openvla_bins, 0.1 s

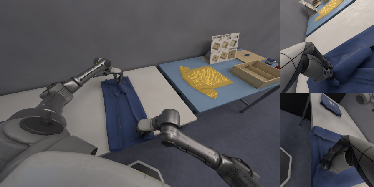R 19 242 574, 0 67 74, -98 -17 14, 0, tips 18 45 135, 25 56 136, 9 55 137, -11 52 132. L -189 -113 884, 0 66 75, -89 34 -30, 0, tips 17 -40 135, 26 -53 136, 9 -55 135, -11 -51 132. Base. Head 22 48. Camera 642, 0 -67 -74

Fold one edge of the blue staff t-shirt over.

128 128 128 128 128 128 0 128 128 128 128 128 128 128 128 128 128 128 128 128 128 128 127 128 128 0 128 128 128 128 128 128 128 128 128 128 128 128 128 128 128 128 128
